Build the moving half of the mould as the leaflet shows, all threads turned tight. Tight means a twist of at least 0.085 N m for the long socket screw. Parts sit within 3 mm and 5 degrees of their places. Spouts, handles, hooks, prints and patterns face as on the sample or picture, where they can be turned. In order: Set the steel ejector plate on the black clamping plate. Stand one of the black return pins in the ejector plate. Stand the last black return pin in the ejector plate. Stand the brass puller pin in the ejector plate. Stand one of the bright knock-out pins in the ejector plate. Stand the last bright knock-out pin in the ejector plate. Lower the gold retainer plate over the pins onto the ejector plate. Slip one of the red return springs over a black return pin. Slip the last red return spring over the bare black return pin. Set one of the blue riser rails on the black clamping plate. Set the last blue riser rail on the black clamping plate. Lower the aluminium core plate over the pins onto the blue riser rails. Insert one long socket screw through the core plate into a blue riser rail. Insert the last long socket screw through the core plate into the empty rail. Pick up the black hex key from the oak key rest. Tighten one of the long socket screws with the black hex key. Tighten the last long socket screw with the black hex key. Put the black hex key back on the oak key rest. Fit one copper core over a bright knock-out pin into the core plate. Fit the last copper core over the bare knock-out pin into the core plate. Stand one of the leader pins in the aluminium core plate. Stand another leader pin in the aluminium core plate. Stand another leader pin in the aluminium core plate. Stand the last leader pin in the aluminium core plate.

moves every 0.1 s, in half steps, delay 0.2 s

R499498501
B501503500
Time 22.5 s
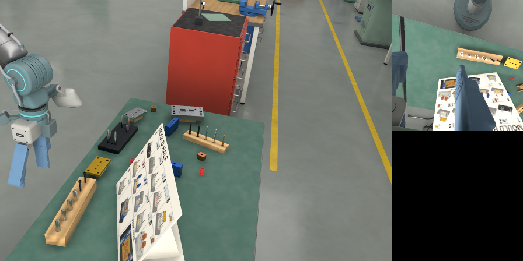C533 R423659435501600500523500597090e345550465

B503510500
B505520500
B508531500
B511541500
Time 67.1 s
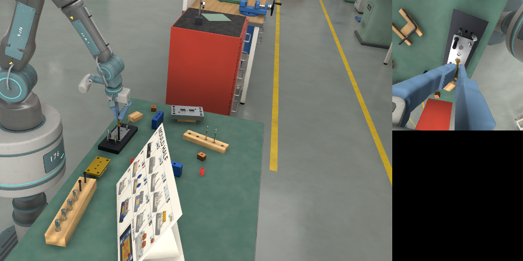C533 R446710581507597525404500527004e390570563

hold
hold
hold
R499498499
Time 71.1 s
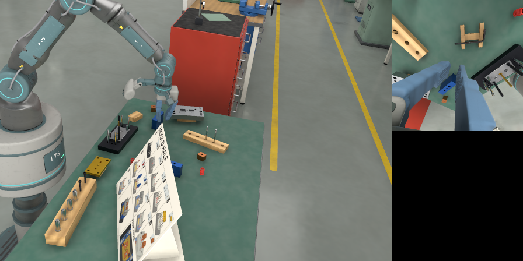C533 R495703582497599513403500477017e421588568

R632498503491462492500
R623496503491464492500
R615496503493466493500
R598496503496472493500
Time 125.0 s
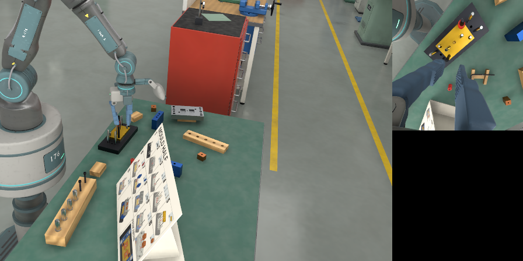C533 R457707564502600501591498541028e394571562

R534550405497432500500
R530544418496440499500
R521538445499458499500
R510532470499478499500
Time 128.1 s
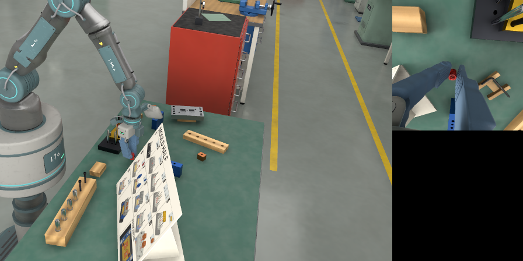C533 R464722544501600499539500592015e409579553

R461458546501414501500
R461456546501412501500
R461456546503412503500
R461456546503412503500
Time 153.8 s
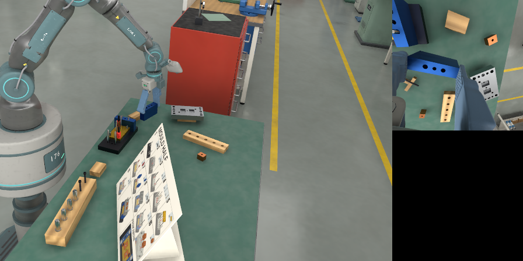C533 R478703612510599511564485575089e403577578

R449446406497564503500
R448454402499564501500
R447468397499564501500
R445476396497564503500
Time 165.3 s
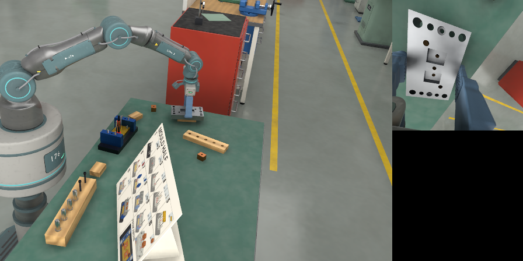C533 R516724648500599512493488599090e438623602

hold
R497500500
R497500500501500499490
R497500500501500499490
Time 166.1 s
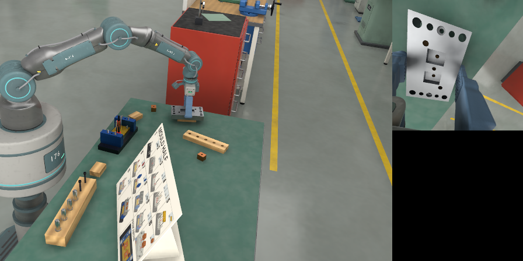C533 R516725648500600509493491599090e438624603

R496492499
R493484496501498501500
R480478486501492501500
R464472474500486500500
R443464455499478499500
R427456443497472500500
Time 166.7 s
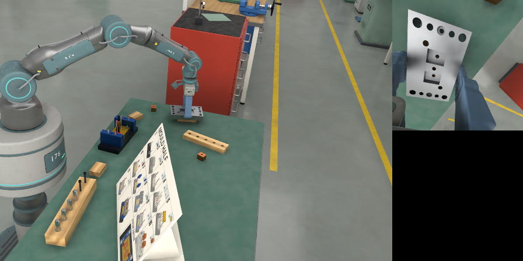C533 R513723646499599511488489599090e436619601

R419456434497468500500
R416456432497466500500
R416460432496464501500
R416460432496464501500
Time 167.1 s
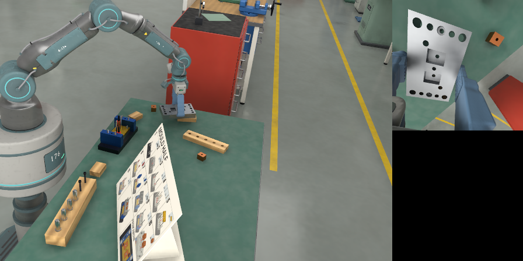C533 R498716634498599511467489594090e426601594

R416462432494464500500
R416460432496464499500
R414460433497464500500
R414460433497466500500
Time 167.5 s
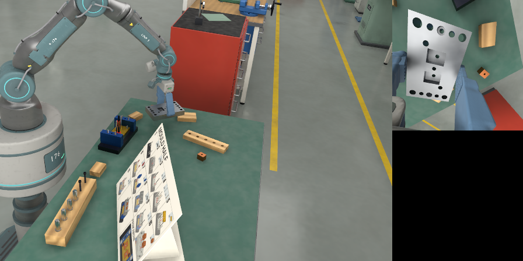C533 R481710621496600509444491582090e415587586

R416462432497466500500
R417460433497464500500
R417460433497464500500
R419460432496464499500
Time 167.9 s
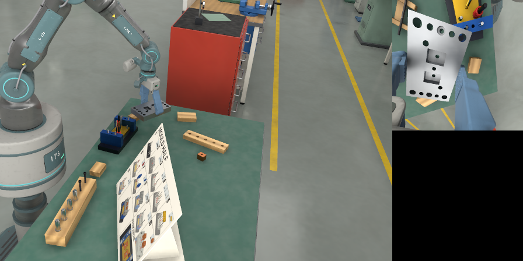C533 R464704607494600508425491566090e402576578

R416462432496466499500
R416462432496466499500
R420466433497466500500
R424474437497468500500
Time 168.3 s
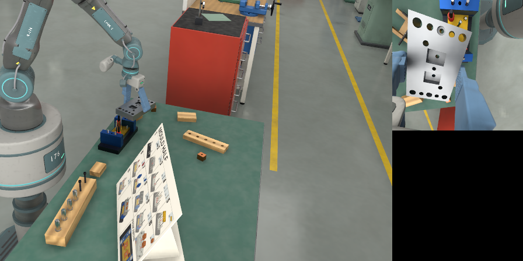C533 R448698594493600505412492546090e386569571

R440500450497474500500
R459524465499482499500
R481532482499490499500
R493524493
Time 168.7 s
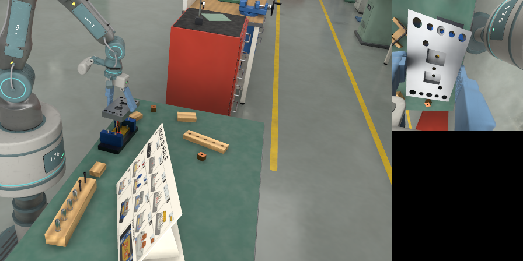C533 R435698584492600504405492528090e377566567

R497510497
hold
hold
R499492499499500496500
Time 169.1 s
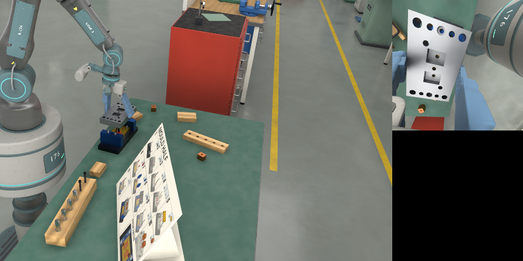C533 R434703583492600503404491527090e380566567

hold
hold
hold
R499496499
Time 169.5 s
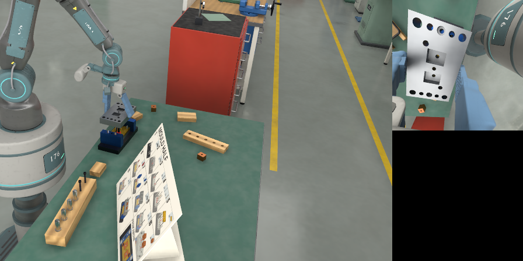C533 R434702583492600502404492527090e379566567

R500500500499500496500
R500502500
R499502499
R497502497500500497500
R499504499
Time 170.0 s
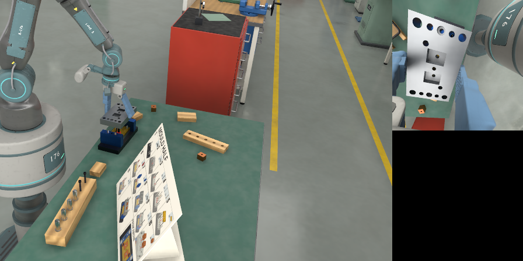C533 R435704583493600502404493527090e381567568

R499504499
R499506499
R499506499
R499506499
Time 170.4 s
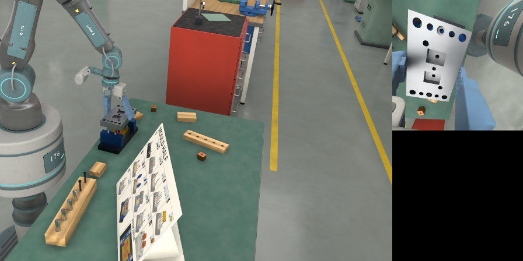C533 R435706583493600502404493527090e383567568

R499504499
R499504499
R499504499
R499506499
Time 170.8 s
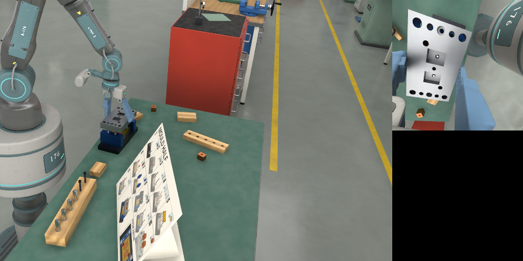C533 R435709583493600502404493527090e385568569

R499506499
R499506499
R499504499
R499506499
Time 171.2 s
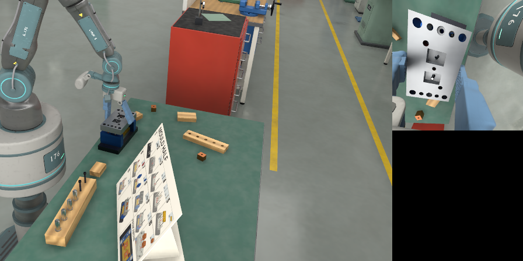C533 R435711583493600502404493527090e387569569

R499504499
R499504499
R499500499
R499492499
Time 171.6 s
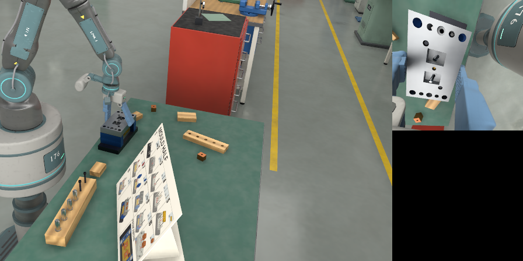C533 R435713583493600502404493527090e389570570

hold
hold
hold
hold
hold
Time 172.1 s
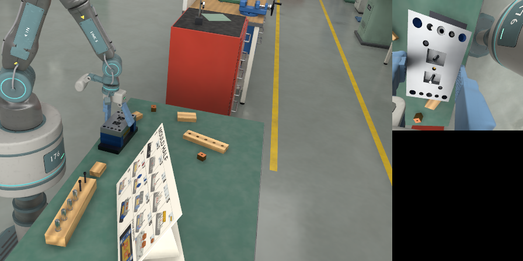C533 R435713583493600502404493527090e389569570

R499498499500500500510
hold
hold
hold
hold
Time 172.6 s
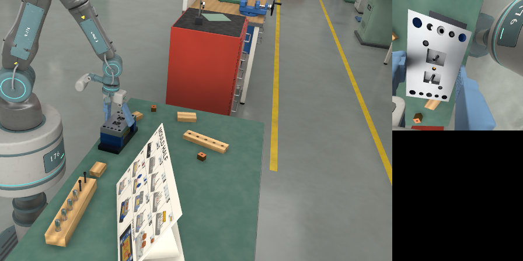C533 R435713583493600502404493527090e389570570

hold
R499484499
R499468496
R498446484501504499500
R495438468500510497460
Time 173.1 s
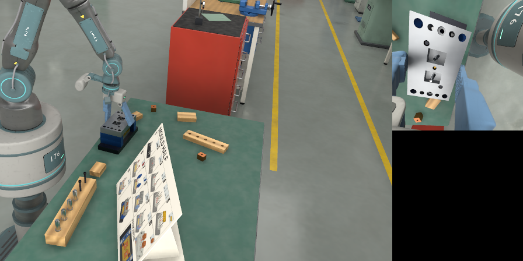C533 R435711583493600502404493527090e387569569

R495454431499520496460
R493482398497530494460
R494502374497538494460
R493508364496540493468
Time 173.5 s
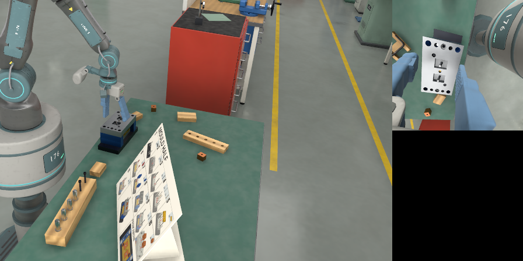C533 R434702571496600503408495539051e377566563

R493510359494542494500
R491510357491542494500
R491510357491542494500
R490510359491542494500
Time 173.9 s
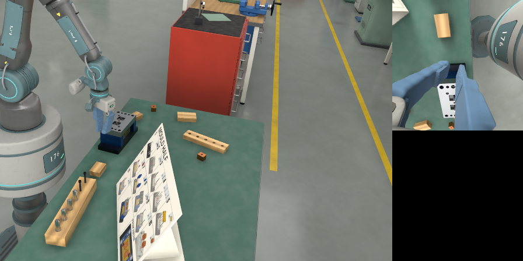C533 R434704543501600501423500563019e376566556

R491510357490542496500
R491510360490540496500
R493508373491538497500
R493506390491532497500
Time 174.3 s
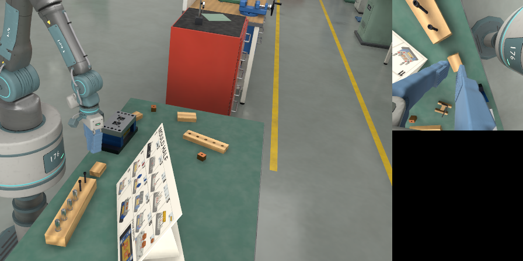C533 R432706515504600497444505583019e380567547

R495504419493524499500
R497504449494516500500
R497500477
R500498494497502500500
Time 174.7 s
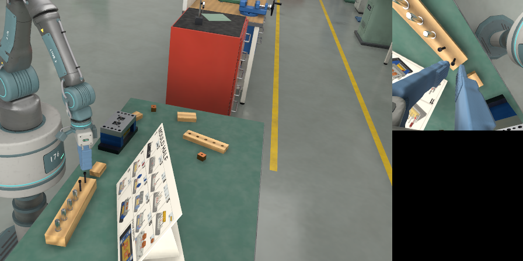C533 R431708498504600493459508591019e382570539

hold
hold
hold
hold
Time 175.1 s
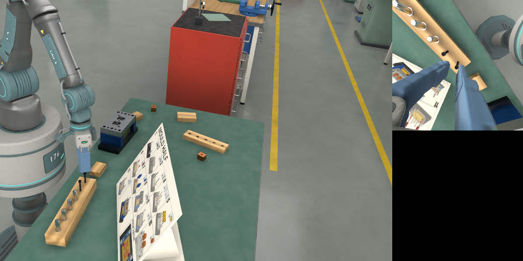C533 R432708497504600492460509591019e383570539

R497500503
R497500506
hold
hold
R500498503
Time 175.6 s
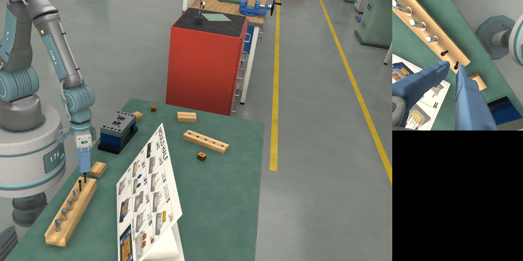C533 R431708497504600492460509591019e383570539

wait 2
R499512501
R499530501500502500500
R499546501
R499548501
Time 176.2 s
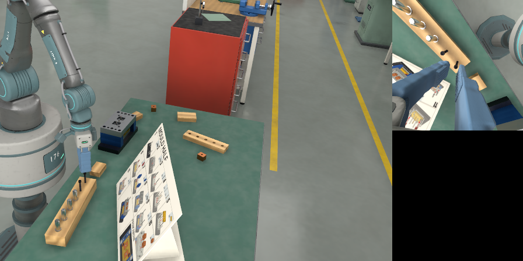C533 R432710497504600492460509591019e385571537

R500534500
R500518497
hold
hold
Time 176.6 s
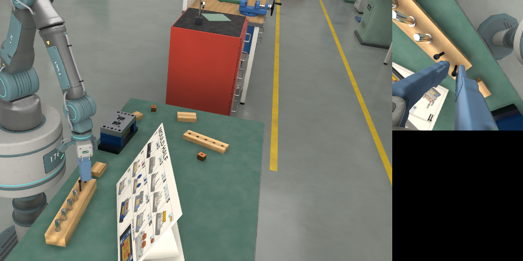C533 R432718497504600492461509592019e390574533

hold
R499496501499500499481
hold
R497498503
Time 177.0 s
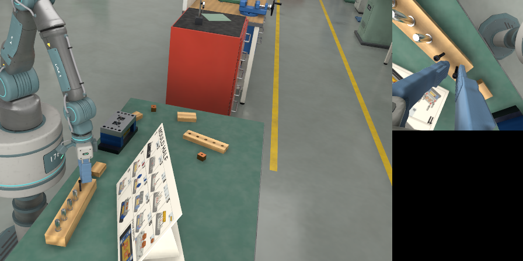C533 R432719496504600492461509592019e390574533

hold
hold
hold
hold
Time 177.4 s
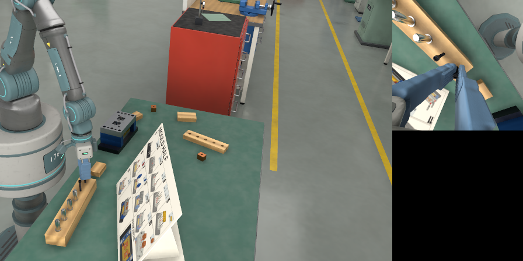C533 R432719497504600491461510592005e390574533

hold
R499484501
R500468503
R500438506
R502416513
R505406541500502500500
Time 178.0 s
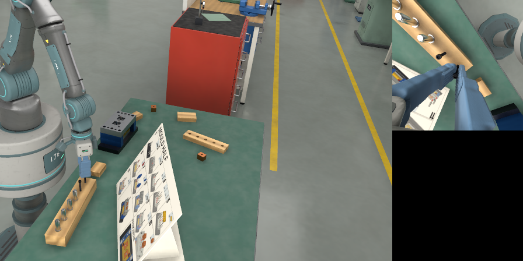C533 R432713497505600491461510592005e386571536

R511416572
R518442604500504500500
R524464624501506501500
R523478634501506501500
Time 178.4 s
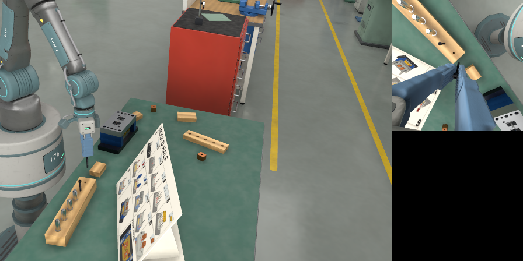C533 R434697509505599490463511592005e374566549

R524480636503506500500
R521480636503506497500
R523482637504506499500
R524480636503506500500
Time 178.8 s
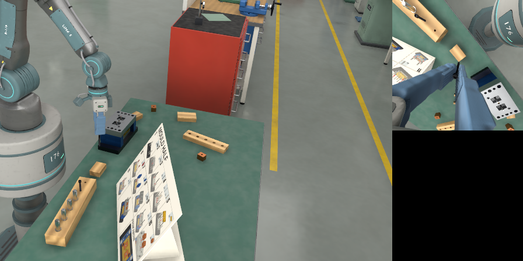C533 R439693536504599490467511594005e369564558

R524480636503506500500
R523480634503506500500
R523482634504506499500
R523482634503506500500
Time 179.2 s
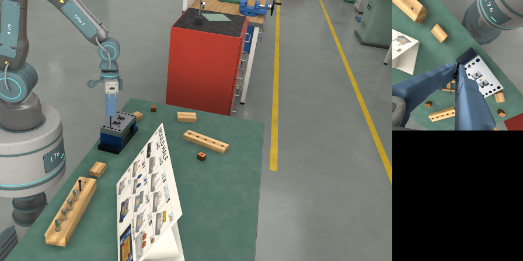C533 R444689562504599490471511595005e369564563

R523482631503506500500
R518484616
R515490593503504500500
R509504559
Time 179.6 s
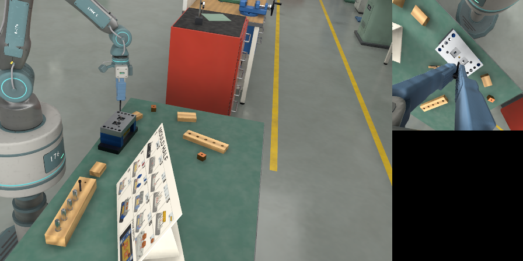C533 R448685588503599490475511596005e374565568

R505514530
R500514508
hold
hold
